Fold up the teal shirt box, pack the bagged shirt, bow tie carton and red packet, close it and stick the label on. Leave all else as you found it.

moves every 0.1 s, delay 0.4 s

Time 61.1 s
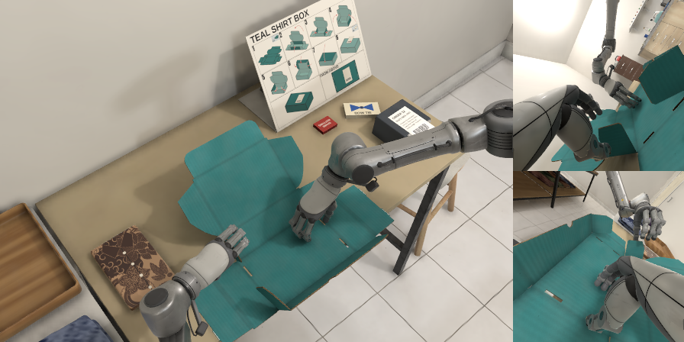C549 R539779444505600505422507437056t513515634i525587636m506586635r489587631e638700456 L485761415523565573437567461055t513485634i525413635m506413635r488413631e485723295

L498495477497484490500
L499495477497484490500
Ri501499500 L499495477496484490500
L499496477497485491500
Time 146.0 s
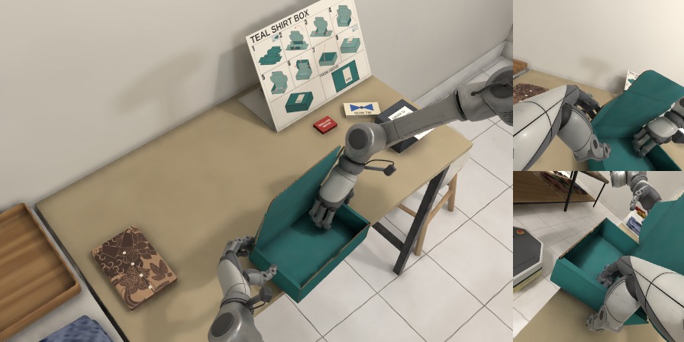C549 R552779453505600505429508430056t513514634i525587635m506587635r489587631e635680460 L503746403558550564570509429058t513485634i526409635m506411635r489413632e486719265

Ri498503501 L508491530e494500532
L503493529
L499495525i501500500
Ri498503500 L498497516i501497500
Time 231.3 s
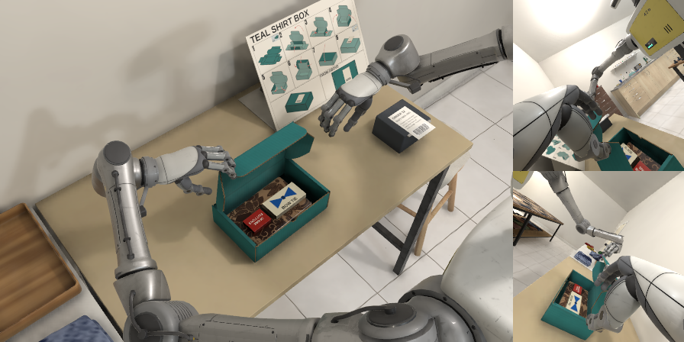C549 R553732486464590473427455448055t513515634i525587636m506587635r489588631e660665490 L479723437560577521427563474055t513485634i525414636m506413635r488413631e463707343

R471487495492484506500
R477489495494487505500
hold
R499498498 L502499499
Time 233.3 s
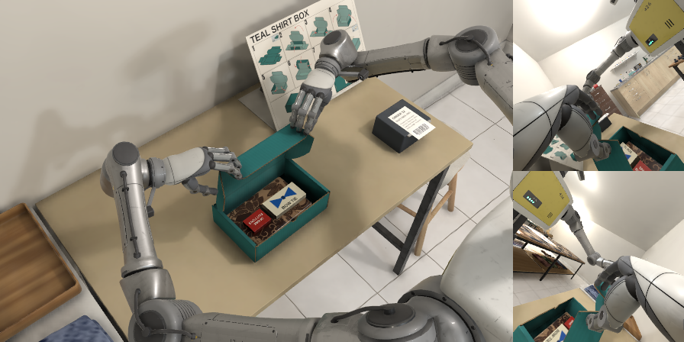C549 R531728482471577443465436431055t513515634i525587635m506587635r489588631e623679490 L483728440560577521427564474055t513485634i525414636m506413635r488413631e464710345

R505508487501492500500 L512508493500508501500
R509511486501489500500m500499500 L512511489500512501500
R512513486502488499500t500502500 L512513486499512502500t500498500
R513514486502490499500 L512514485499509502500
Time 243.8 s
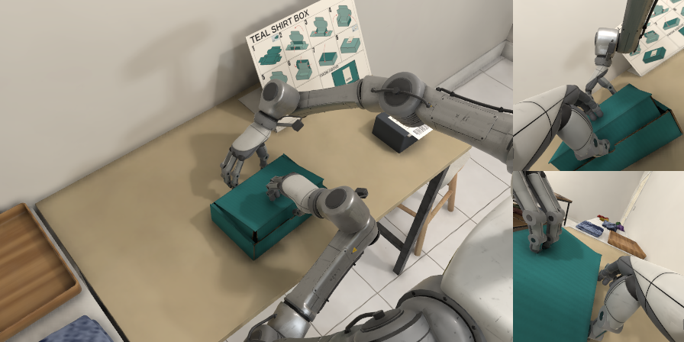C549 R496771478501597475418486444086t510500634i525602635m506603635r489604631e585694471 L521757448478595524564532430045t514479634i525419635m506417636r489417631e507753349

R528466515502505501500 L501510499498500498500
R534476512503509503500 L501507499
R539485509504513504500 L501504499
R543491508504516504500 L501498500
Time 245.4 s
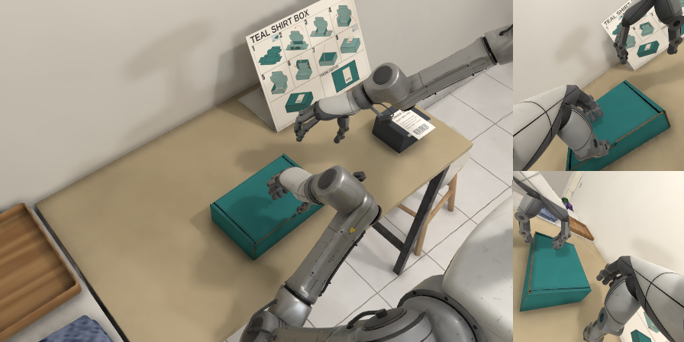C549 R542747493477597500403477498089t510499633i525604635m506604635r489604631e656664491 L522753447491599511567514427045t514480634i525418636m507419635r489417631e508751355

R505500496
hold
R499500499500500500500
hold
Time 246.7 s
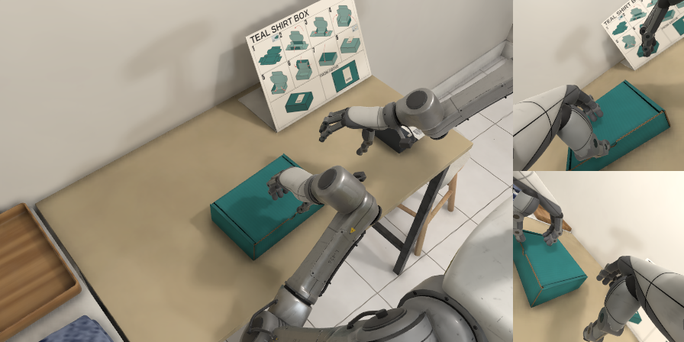C549 R556749489470595509409469529089t510499633i525604635m506604635r489604631e672669487 L522753447491599511567514427045t514480634i525418636m507419635r489417631e508751355

Rt500498500i498503500m499485498r499492500
Rt499495501i494506500m499458481r499464492
Rt499492500i493507499m500450460r500444468
Rt499494499i494505498m501461454r501450450
Rm501484467r502475451
hold
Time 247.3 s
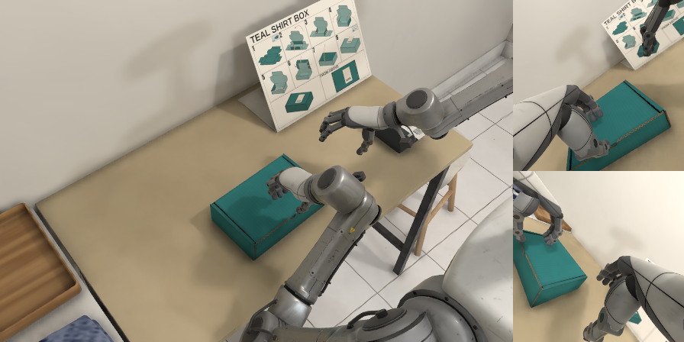C549 R556748489470595509409469529088t510498633i525604635m506600635r489603631e672669487 L522753447491599511567514427045t514480634i525418636m507419635r489417631e508750355

Rm500499493r500501489
Rm500500495r500501496
R508499500500501503500t501506501i499499500r500500498 L496499498500503500500t500498501i500504500m500503500r500503500
R524500503500502508500t501510501i499496500 L491498497499509500500t501496501i500506500m500505500r500505500
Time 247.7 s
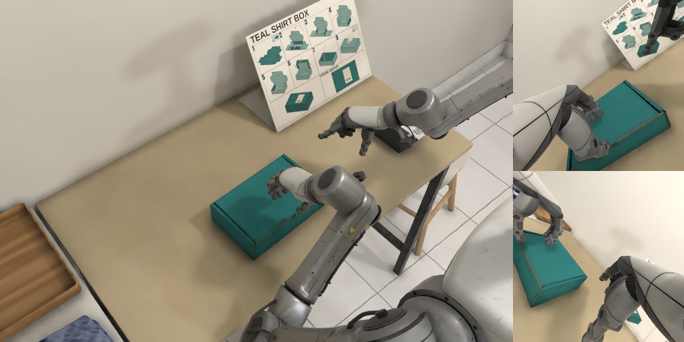C549 R556748489470595509409469529071t509491633i517608636m506548588r489543584e672669487 L522753447491599511567514427045t514480634i525418636m507419635r489417631e508750355

R536500505500502511500t502512501i500493500e548525476 L488497497499513500500i500506500r500505500
R537501505500502510500t502511500i500495499e547525473 L488496497499513500500t501495500i500505500m500505500r500505500
R530502504500502508500t502511500 L489497497499510500500m500501500r500504500
R525502503500501508500t502511500i500496499 L490498498499509500500t501486497i500508498m500504499
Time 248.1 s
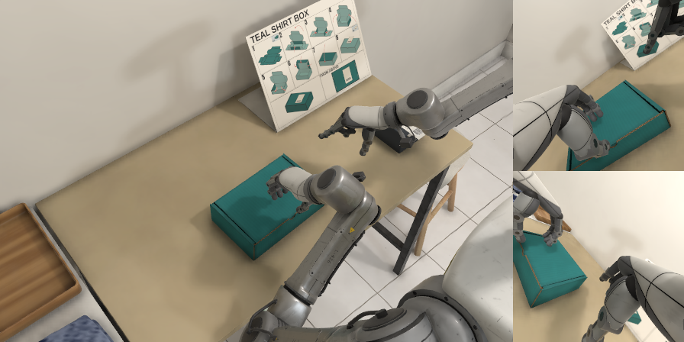C549 R557748489469595509410468529070t509491633i517607636m506547580r489544572e674670486 L521753447491599510566514426044t514480634i525419636m507419635r489418631e507750355

R524501503500501508500t502511500i500493499 L490498498500509500500t500498500i500501500m500501500
R526502504500502507500t502510500i500490500 L490498498500510500500t500501500i500498500
R528501504500502508500t502510500i500489500 L491498498499510500500t499505501i500496501
R530502505500502508500t502509500i500489500 L490497498499510500500
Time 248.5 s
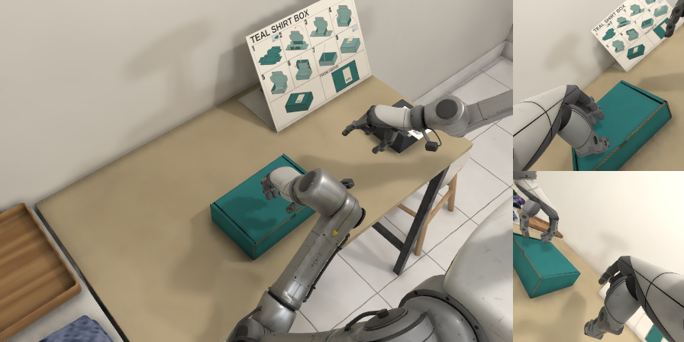C549 R571749491457590510416456532051t511506634i516598636m506547580r489543571e693680476 L517752446493599510552512415032t514474634i525426636m507425635r489424631e500748350

R532502506500503509500t501507500i500489500e516562440 L490497497499510500500
R538502507500503511500t501506500i500489500e508562434 L486497497499513500500
R547503508500504514500t501502500i500493500e499564426 L482498497499517500500
R553505509499505515500t500505499i501491498m500500499r500500499e491557429 L481497497499519500500
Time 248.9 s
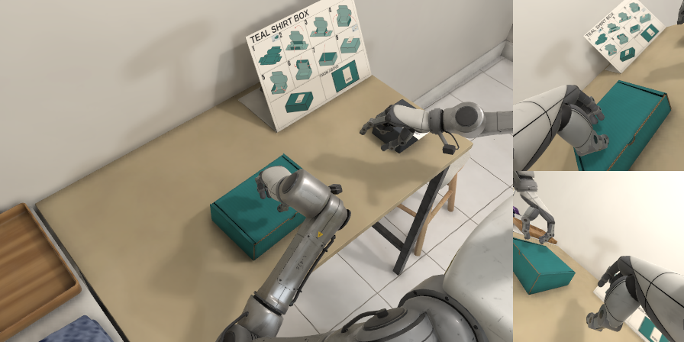C549 R579749493449585510421448533035t513517634i516590635m506547580r489543571e707702458 L513752446494599510541511409028t515471634i525427635m507426635r489426631e494745346

R554505509500504516500t500498500i500499500m500500501r500501500e485545441 L481497497499519500500
R553505509500504516500t500501500i499497500m500500501r500500501 L481497497498519500500
R552505509500504516500t500503500i500498500m500500501r500500501 L481498497498519499500
R552505509500504516500t501519496i502482495m500500497r500500498 L481498497498519499500
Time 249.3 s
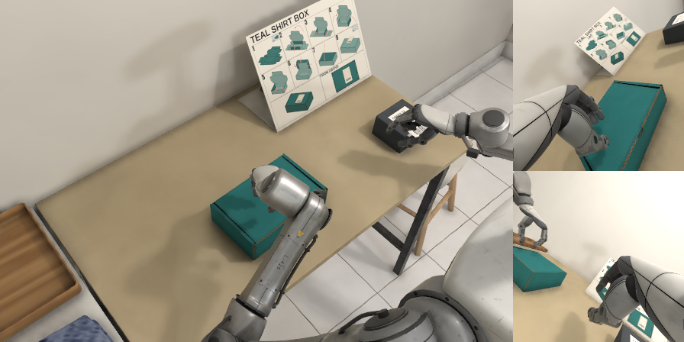C549 R594750496437577511430438536020t515526634i517577636m506547580r489543571e713727430 L508751445495600508524509403030t515472634i525426636m507426635r489426631e486740341

R550505508500504515500t500500501i500499500m501500500r500500499 L481498497498519500500
R533503505500503510500t500501500i500499500m500500501 L481498497499519500500
R512501502500501504500t498492502i498509503m500500502r500500501 L481498497499519500500
R501499500 L480498497498519500500
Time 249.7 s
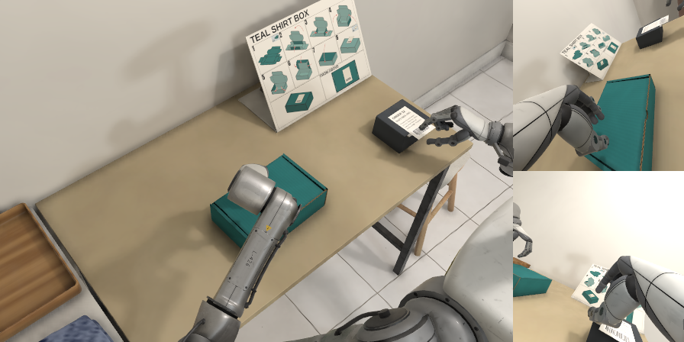C549 R618751501421559515451423541016t515528634i517572635m506547580r489543572e707742409 L500750444497600507492506401030t515472634i525426636m507426635r489426631e476731336

L480499497498519500500
L481499498498519499500
L481499497498520500500
L482499497498519500500
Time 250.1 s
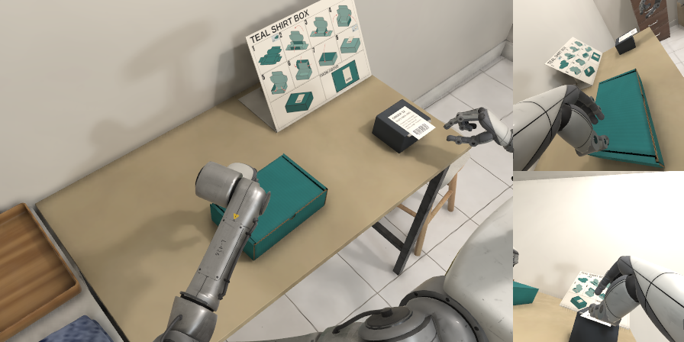C549 R632752504413547518464417543009t516532634i517568635m507547580r489543571e704745405 L492750443499600505464504407030t515472634i525426636m507426635r489426631e468721334

L483499497498518500500
L489498498499512500500
hold
hold
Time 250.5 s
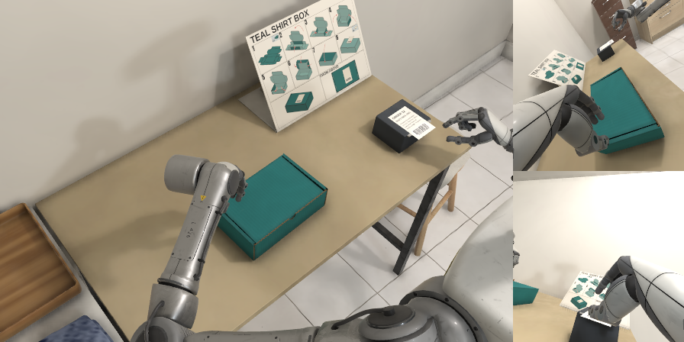C549 R632752504413547518464417543013t515530634i516571636m507547580r489544571e704745405 L484750442500600502439501421030t515472634i525426636m507426635r489426631e464712337

L500500498
R499501499
R494513504500499500500
R489527510
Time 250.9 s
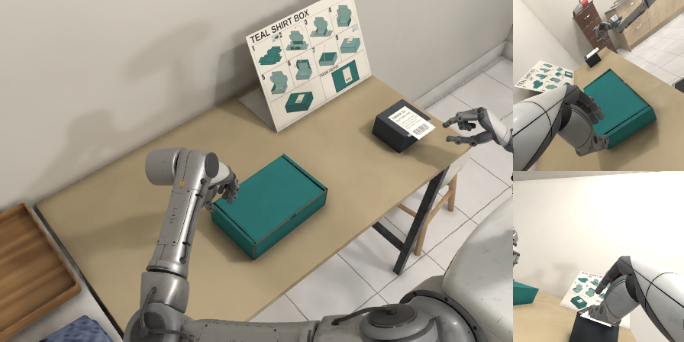C549 R632752505413547518464417543013t515530634i516571636m507547580r489544571e704745405 L479750442500600501426501433030t515472634i525426636m507426635r489426631e463708340

R488528513500499500500
R489520512500499500500e482509517
R489510511
R489504511
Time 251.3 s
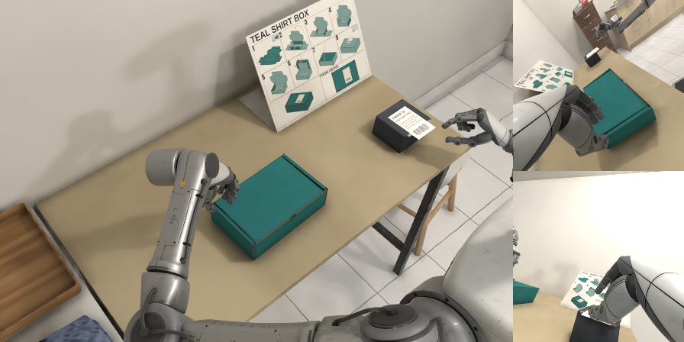C549 R631754505413547518464417542013t515530634i516571636m507547580r489544571e703746406 L479750442500600500426500432030t515472634i525426636m507426635r489426631e463708340

R489501512
R490501512 L500499499
R493500507
R497499502
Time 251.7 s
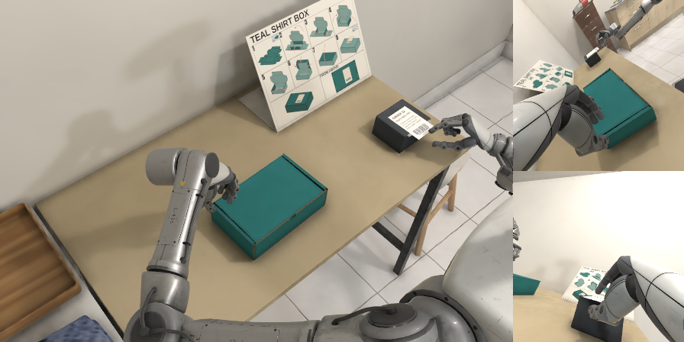C549 R626764511413546516464417542013t515530634i516571636m507547580r489544571e696750413 L479750442500600500426500432030t515472634i525426636m507426635r489426631e463708340

hold
hold
Rt500502500i500497500
Rt501506500i501494500
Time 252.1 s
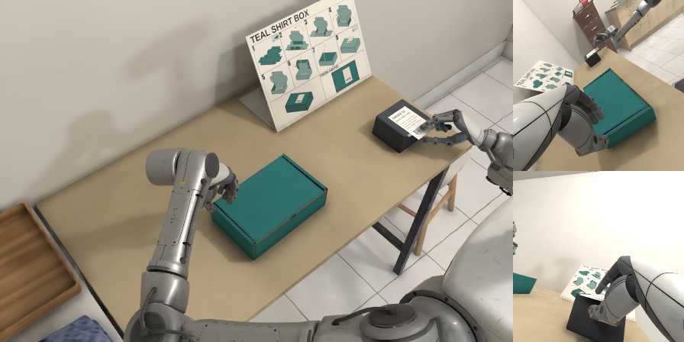C549 R622765516413546516464417542013t515530634i516571636m507547580r489544571e693751418 L479750442500600500426500432030t515472634i525426636m507426635r489426631e463708340

Ri501494500
Rt501505500i501493500
Rt500504500i500494500
Rt500504500i500494500
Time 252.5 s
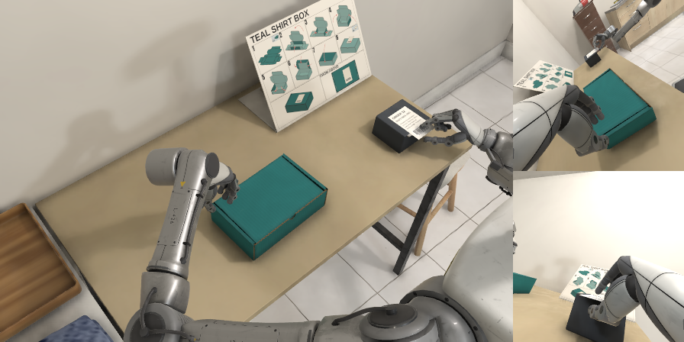C549 R622765516413546517464417542013t515530634i516571636m507547580r489544571e693751418 L479750442500600500426500432030t515472634i525426636m507426635r489426631e463708340

Rt501504500i501493500
Rt501504500i501494499
Rt501504500i501498499
Rt501505500i500499499
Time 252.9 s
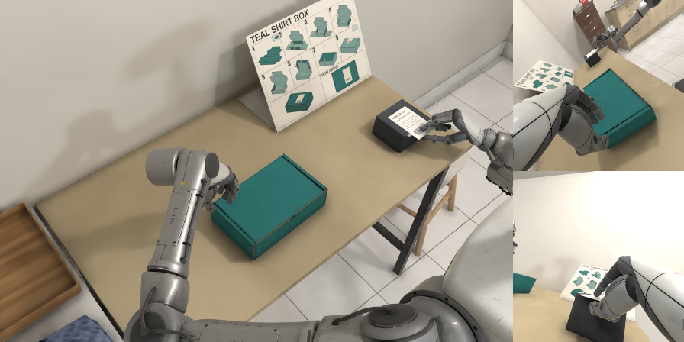C549 R622765516413547517464417542003t516536634i517564636m507547580r489544571e693751418 L479750442500600500426500432030t515472634i525426636m507426635r489426631e463708340

hold
Rt500502499i500498499
Rt500505498i501493498m500500499r500500499
R499498499t501509496i502488496m500500496r500500497
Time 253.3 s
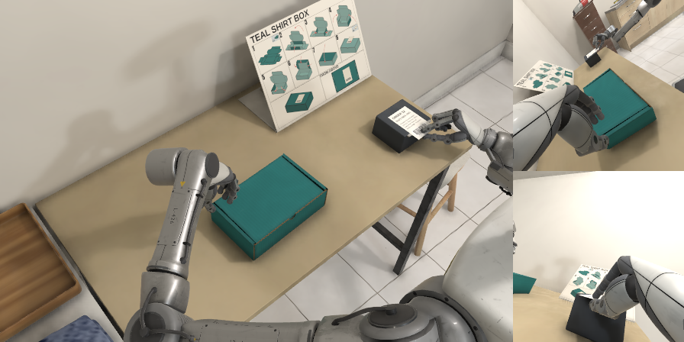C549 R622765516413546517464417542000t517540635i518558636m507547580r489544571e693751418 L479750442500600500426500432030t515472634i525426636m507426635r489426631e463708340

R501493498t501510496
R502486497t501510496m500500496r500500497
R503478495t500509497m500500497r500500497
R504472494t500508498m500500497r500500497
